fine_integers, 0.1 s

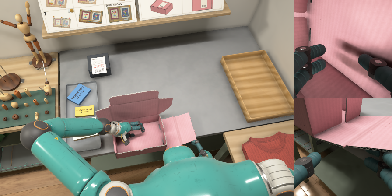R 277 -92 790, 73 62 -27, 66 -75 9, 59, tips 0 -39 145, 12 37 146, -12 37 146. L 394 116 815, 11 -61 -78, -15 77 -62, 44, tips 0 30 144, 12 -31 146, -12 -31 147. Base. Camera -94 170 1944, 51 -11 -85, -20 -98 1
27737,-9154,79021,-20804,-8669,-16215,5908,0,-3897,14529,1152,3736,14632,-1152,3707,14649,39441,11623,81468,-2674,29034,-10176,4397,0,2968,14419,1151,-3136,14644,-1152,-3143,14667,0,0,0

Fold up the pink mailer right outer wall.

27992,-9290,80259,-19606,-10853,-16932,5915,0,-3957,14539,1151,3760,14714,-1151,3738,14652,39253,11839,80365,-2688,29098,-10217,7519,0,6105,14528,1151,-3145,14638,-1151,-3233,14633,2,1,0
